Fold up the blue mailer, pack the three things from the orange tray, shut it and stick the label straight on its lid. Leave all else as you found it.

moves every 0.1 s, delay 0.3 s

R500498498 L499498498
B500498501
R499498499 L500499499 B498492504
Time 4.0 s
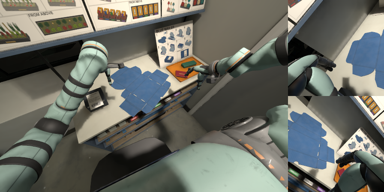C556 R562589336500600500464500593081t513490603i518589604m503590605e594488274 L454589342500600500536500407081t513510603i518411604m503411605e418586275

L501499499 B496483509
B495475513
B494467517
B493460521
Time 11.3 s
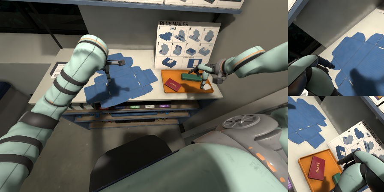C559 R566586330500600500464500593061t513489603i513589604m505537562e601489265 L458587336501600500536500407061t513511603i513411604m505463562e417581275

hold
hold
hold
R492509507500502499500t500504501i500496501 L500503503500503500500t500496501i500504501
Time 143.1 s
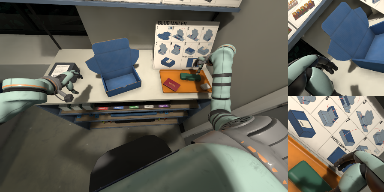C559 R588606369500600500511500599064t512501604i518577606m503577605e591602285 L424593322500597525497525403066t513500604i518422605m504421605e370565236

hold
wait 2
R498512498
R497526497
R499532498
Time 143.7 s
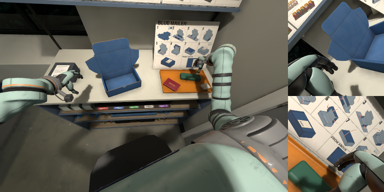C559 R588606369500600500511500599064t512501604i518577606m503577605e591602285 L424593322500597525497525403066t513500604i518422605m504421605e370565236

R500531498
R500525498
R499518499
R500509499
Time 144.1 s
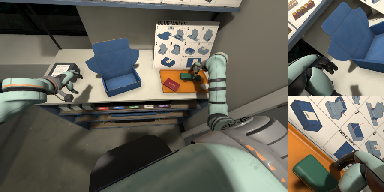C559 R588618369500600500511500599064t512501604i518577606m503577605e589605281 L424593322500597525497525403066t513500604i518422605m504421605e370565236

hold
hold
hold
Rt500506500i500496500m500495500
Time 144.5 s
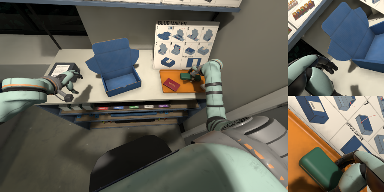C559 R588625369500600500511500599064t512501604i518577606m503577605e588608277 L424593322500597525497525403066t513500604i518422605m504421605e370565236

Rt500511500i500490500m500489500
Rt500512500i500489500m500488500
Rt500511500i500489500m500490500
Rt500503500i500500499m500500499
Rt501512499i500496499m500498499
Rt501520497i500492499m500496498
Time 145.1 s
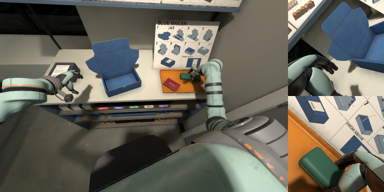C559 R588625369500600500511500599049t512508605i518570606m503569606e588608277 L424593322500597525497525403066t513500604i518422605m504421605e370565236

Rt501521497i499489499m500494499
R500493499t501522496i499486498m500490498
R500484499i499485498
R499475499
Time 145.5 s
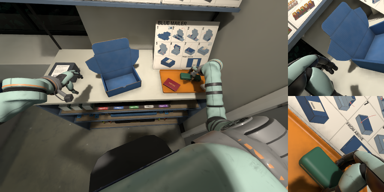C559 R588625369500600500511500599047t513510604i518570605m503570605e588608277 L424593322500597525497525403066t513500604i518422605m504421605e370565236

R500467499
R500466499e501492515
R500471499
R500480499
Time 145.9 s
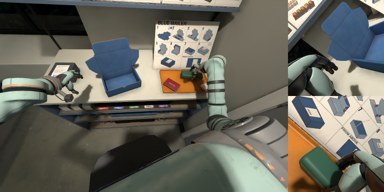C559 R588617369500600500511500599047t513510604i517569605m503569605e589606279 L424593322500597525497525403066t513500604i518422605m504421605e370565236

R500491499
hold
hold
R485491497500496500500
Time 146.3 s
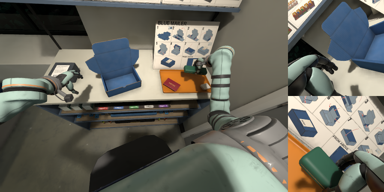C559 R588607369500600500511500599047t513510604i517569605m503569605e590603284 L424593322500597525497525403066t513500604i518422605m504421605e370565236

R468485495500492500500
R454484493500491500500 L499499499
R444486491500491500500e482503513
R440489490500492500500e477505514
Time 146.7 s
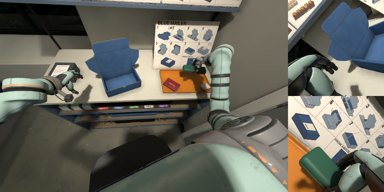C559 R583605368500600500507500600047t513510604i517569605m503569605e590603284 L424593322500597525497525403066t513500604i518422605m504421605e370565236

R439492490500493500500e476504514
R439493490500494501500e473503515
R439494489499494501500e470503515
R439496489499494501500e467502514
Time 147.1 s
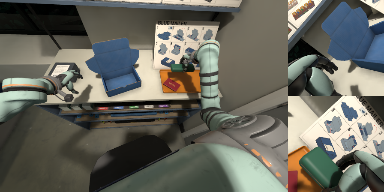C559 R559601365501600500494500600047t513510604i517569605m503569605e583604289 L424593322500597525497525403066t513500604i518422605m504421605e370565236

R439497490500494500500e465502513
R439497490500494500500
R440497490500495501500t500521496
R440498490500495501500
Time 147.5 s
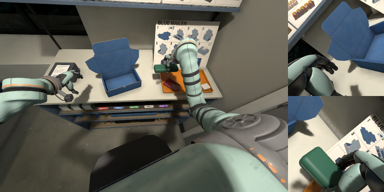C559 R532599361501600500486500599047t513510604i517569605m503569605e571606295 L424593322500597525497525403066t513500604i518422605m504421605e370565236

R440499489500494501500
R440500489500494501500
R440501490500494501500
R442503490500493501500
